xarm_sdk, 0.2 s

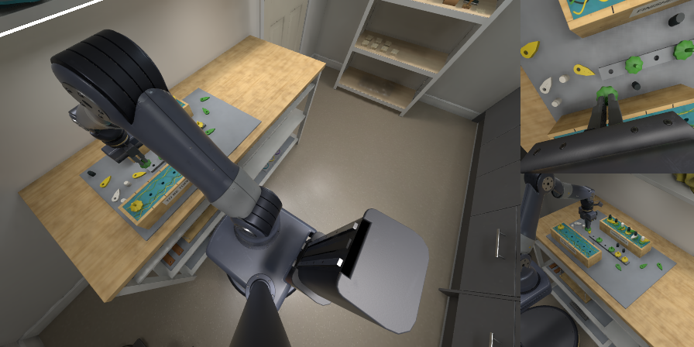R 551 67 112, 0 0 -100, -1 -100 0, 7. Base. Camera -22 101 674, 27 -39 -88, -82 -57 0
arm.set_servo_cartesian([551.3, 67.0, 111.7, -179.9, -0.1, -0.6])
arm.set_gripper_position(53)
base.move(0.0, 0.0, 0.0)

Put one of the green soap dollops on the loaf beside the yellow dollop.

arm.set_servo_cartesian([510.9, 93.6, 134.1, -179.9, 0.1, -0.6])
arm.set_gripper_position(46)
base.move(-0.1, 0.0, 0.0)
